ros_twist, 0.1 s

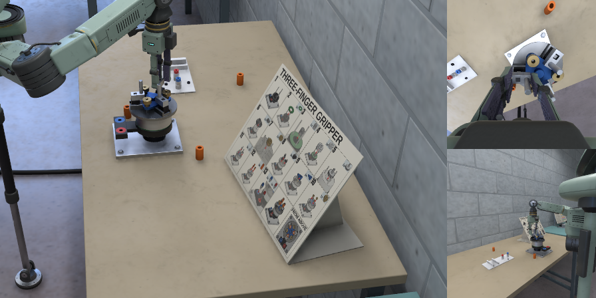R 647 -23 174, 0 0 -100, -26 -97 0, 34. Base. Camera 923 -1683 1139, -5 81 -58, 100 8 3

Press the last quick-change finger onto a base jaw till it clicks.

twist: {linear: {x: 0.000, y: 0.001, z: -0.022}, angular: {x: 0.00, y: 0.00, z: 0.00}}
gripper: {position: 0.026}
cmd_vel: {linear: {x: 0.000, y: 0.000}, angular: {z: 0.00}}
